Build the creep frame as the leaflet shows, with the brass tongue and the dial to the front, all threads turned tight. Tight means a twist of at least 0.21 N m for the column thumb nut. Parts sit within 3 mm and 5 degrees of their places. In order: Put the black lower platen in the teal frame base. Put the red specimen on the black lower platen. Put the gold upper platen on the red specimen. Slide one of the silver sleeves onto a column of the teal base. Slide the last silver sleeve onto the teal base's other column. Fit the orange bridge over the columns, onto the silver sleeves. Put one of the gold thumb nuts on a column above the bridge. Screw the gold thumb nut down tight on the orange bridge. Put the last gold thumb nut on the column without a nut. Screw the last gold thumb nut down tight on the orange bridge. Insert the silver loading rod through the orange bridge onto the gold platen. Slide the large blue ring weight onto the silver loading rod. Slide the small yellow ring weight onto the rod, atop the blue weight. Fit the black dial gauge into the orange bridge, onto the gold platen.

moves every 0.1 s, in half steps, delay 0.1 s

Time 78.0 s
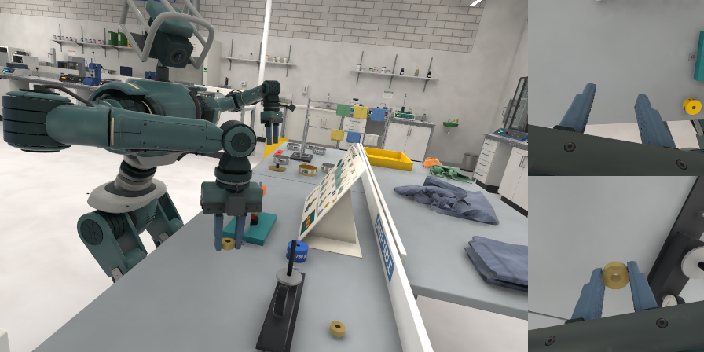C517 R490584388501600500595499530028e417526368 L517560562515599492451500413048e471527628

R514464608500466500500
R513470609500464500500
R514478612502464501500e570466522
R514482615502464501500e577462531
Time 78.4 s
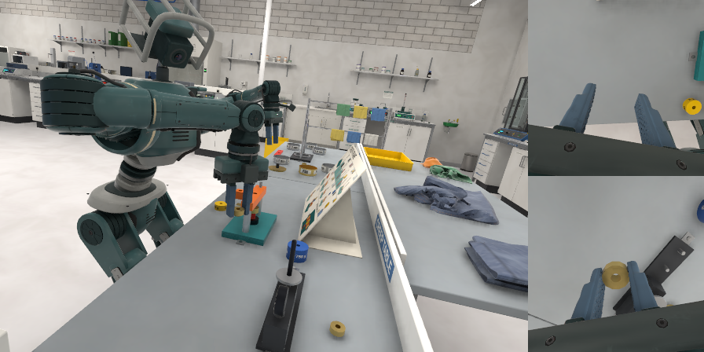C517 R493575415500600499583500556028e429519371 L517560562515599492451500413048e471527628

R514488615500462500500e580464537
R514494612501462498500e581472544
R515498613501464498500e584476551
R515500613502464501500e587478562
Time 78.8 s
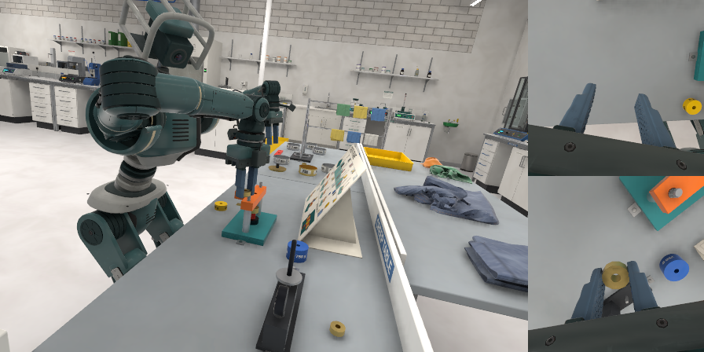C517 R495573439500600500564500577028e446511379 L517560562515599492451500413048e471527628

R514504603502466501500
R512512588501472498500
R507520560501480498500
R505526535500488500500
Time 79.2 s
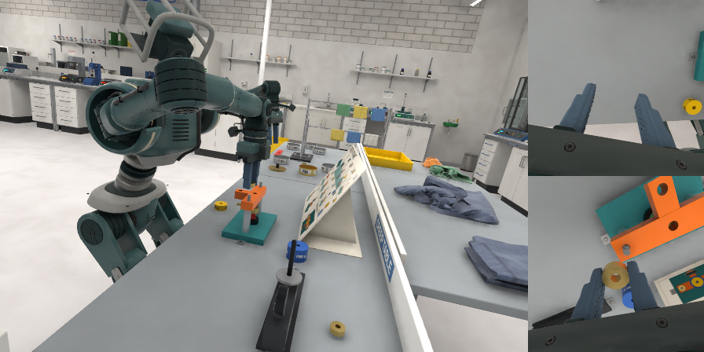C517 R498575460500600500544500590028e463508392 L517560562515599492451500413048e471527628

R502518513
R501506503
hold
hold
R500502500
